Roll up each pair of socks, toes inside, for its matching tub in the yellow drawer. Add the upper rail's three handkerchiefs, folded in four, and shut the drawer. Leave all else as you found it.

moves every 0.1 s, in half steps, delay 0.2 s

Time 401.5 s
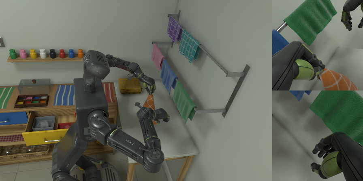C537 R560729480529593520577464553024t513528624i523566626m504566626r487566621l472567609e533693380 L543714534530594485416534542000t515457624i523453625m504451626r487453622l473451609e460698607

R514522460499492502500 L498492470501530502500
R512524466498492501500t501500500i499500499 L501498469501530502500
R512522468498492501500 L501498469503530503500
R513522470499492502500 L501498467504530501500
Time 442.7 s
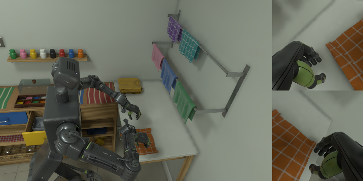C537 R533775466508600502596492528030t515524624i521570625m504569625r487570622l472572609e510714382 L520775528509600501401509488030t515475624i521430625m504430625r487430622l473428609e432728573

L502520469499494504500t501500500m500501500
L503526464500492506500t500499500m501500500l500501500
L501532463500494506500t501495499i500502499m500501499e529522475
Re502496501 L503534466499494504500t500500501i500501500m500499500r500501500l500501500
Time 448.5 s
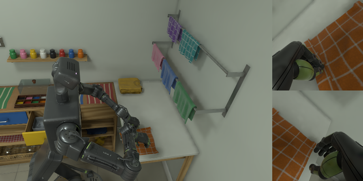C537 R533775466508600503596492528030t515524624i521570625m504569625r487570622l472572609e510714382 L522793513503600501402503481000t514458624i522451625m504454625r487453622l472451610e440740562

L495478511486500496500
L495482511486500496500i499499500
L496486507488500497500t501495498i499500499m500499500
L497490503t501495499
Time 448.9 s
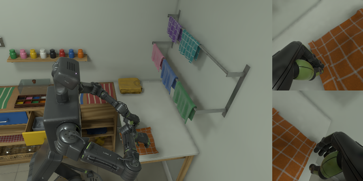C537 R533775466508600503596492528030t515524624i521570625m504569625r487570622l472572609e510714382 L521788515505600493402504481000t514459625i521451625m504451625r487450622l473448609e436738565

hold
L500498500t502494499
Lt501496498i501499500
hold
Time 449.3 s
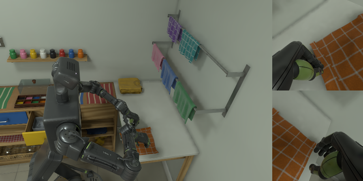C537 R533775466508600502596492528030t515524624i521570625m504569625r487570622l472572609e510714382 L521786516507599487402504481000t513460625i520451625m504450625r487449622l472447610e434737567

hold
hold
Lt501495499
hold
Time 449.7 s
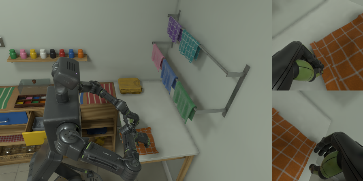C537 R533775466508600502596492528030t515524624i521570625m504569625r487570622l472572609e510714382 L521786517506599488402504481000t513460625i521451625m504450625r487449622l472447610e434737567

Lt501496499
hold
Li500498500
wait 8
Li501498500
hold
Lt501497499
hold
hold
hold
Lt501496499
hold
hold
hold
hold
L499496498500506500500
R498498499 L499496498502512501500
R498500501499498502500 L498498499504520501500
R498502501t500501500 L497500497505526503500
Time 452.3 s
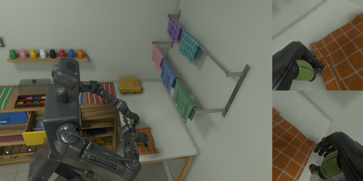C537 R533775466508600502596492528030t515524624i521570625m504569625r487570622l472572609e510714382 L521786516506599488401504484000t514460625i522451625m504450625r487449622l472447610e434736567

R499502502i500499500 L497498497505530503500
R500504500499498502500 L497496497506530502500
R498506499 L497498497506530502500
R498506499499498502500t500501500r500499500 L497498495504528501500t501497499
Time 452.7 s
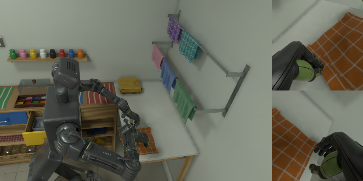C537 R533776467507600502595493529029t515525624i521569625m504569625r487570622l472572609e510714383 L521786516502600491400502504000t514460625i522451625m504450625r487449622l472447610e435733569

R498508501t500500501 L498498493503528503500
R498508501t500499500 L497498495505530503500
R498510499499498502500t500499500 L498498493506530502500e515478504
R500512500 L495500495506528502500
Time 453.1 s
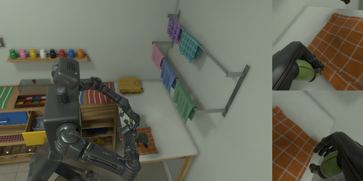C537 R533778468505600502595494530029t515525625i521569625m504569625r487569621l472572609e510715383 L520786516498600494403500526000t514460625i522451625m504450625r487449622l472447610e437730571

R500514500 L495498495505528503500
R498514499t500501500 L496500493503530503500
R498514499500498500500 L498498493504530501500
R498516499 L496500493506530502500
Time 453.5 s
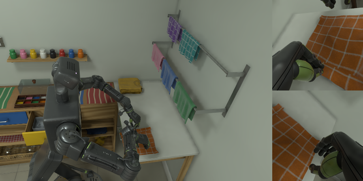C537 R533781468504600502595495531029t515524625i521569625m504569625r487569621l472572609e510716384 L520787515495600499411496546000t514460625i522451625m504450625r487449622l472447610e440726571

R498516499499500502500 L496500491505530503500
R498518499e500504506 L496500493503530503500
R498518499 L496500493504530501500
R498518499 L496502493506528502500
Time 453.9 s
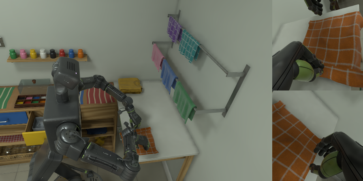C537 R533785468503600501595496532029t515525625i521569625m504569625r487569621l472572609e509718384 L519787514494600504424493565000t514460625i522451625m504450625r487449622l472447610e443724570

R498522499 L496508491505528503500
R499524498 L496514491503530503500
R499526498 L496518491504528501500
R499526498 L496522493504524501500
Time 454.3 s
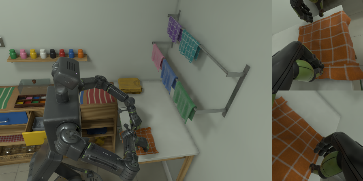C537 R533790468503600501595496532029t515525625i521569625m504569625r487569621l472572609e509720385 L518789512493599508441489580000t514460625i522451625m504450625r487449622l472447610e446724568

R498522499 L496520493502518501500
R498514499 L495516495502512501500
R498506499 L497508497502506501500i500498500
hold
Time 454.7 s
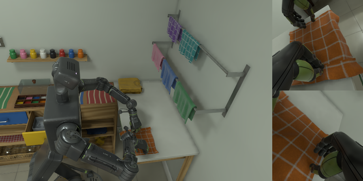C537 R533795468503600501595497532029t515525625i521569625m504569625r487569621l472572609e508723386 L518793511494599511455487588000t514460625i522451625m504450625r487449622l472447610e449726566

hold
L499496498500500500500
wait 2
R499498498 L498500499
R499500498 L498502499
hold
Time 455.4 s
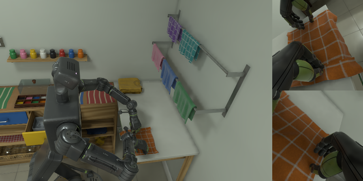C537 R533796468503600501595496532029t515525625i521569625m504569625r487569621l472572609e507724386 L518794511494599512456487589000t514460625i522451625m504450625r487449622l472447610e450726565

R498502499 L498500499
L498502499
R498500499 L498502499
R498500499 L498502499
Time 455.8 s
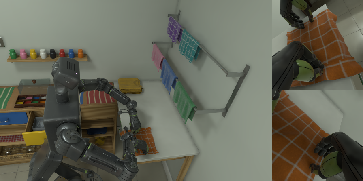C537 R533796468503600501595496532029t515525625i521569625m504569625r487569621l472572609e507724386 L518795511494599512456487589000t514460625i522451625m504450625r487449622l472447610e450727565

hold
R499500498 L498500499t501491497i500502499m500506499r500504500l500504500
R499500498 L498500499t502486495i499505498m501507499
R499500498 L498502499t502483494i499506497m501507498
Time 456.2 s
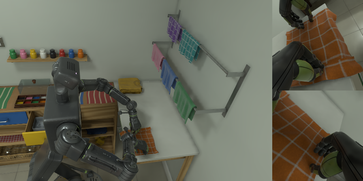C537 R533797468503600501595496532029t515525625i521569625m504569625r487569621l472572609e507724386 L518796511494599512456487589000t514460625i522451625m504450625r487449622l472447610e450727565

R498502499
Rt500499500 L496502499t503483494
R499500498 Li499505498
Li499506497
hold
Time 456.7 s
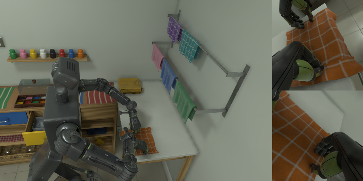C537 R533797468503600501595496532028t515525624i521569625m504569625r487569621l472572609e507725386 L518796511495599512456487589000t513459624i521453624m504453625r487453622l472451610e450727564

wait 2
Rt500504500i500496500m500496500r500495500l500495500
Rt500505500i500495500m500495500
Ri500495500m500495500r500495500l500495500
Rt500505500i500495500m500495500r500495500l500495500
Ri500495500m500495500r500495500l500495500
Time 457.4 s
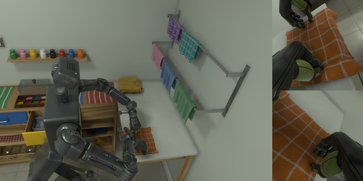C537 R533797468503600501595497532022t515528624i521565625m504565625r487564622l472567609e507724386 L518796511495599512456487589000t513459624i521453624m504453625r487453622l472451610e450727564

Rt500504500i500495500m500495500r500495500l500494500
Rt500505500i500495500m500495500r500495500l500494500
Rt500505500i500495500m500495500r500495500l500494500
Rt500505500i500494500m500495500r500495500l500494500
